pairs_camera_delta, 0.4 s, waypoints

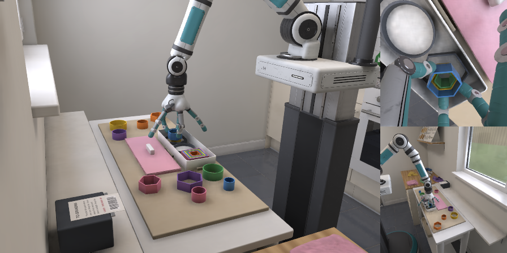R -57 19 1243, -3 94 33, -40 -31 86, 49, tips 0 -33 147, 107 -34 134, 19 26 147, -19 26 147, -106 -35 134. Base. Camera 496, 2 -94 -34

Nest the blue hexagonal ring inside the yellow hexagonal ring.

position x=+0 y=+12 z=+5 grip=-15 thumb thumb_x=+0 thumb_y=+3 thumb_z=-1 index index_x=+0 index_y=+0 index_z=+0 middle middle_x=-1 middle_y=-2 middle_z=-1 ring ring_x=+2 ring_y=-3 ring_z=-1 little little_x=+0 little_y=+0 little_z=+0 | base forward=+0 left=+0 turn_left=+0.0
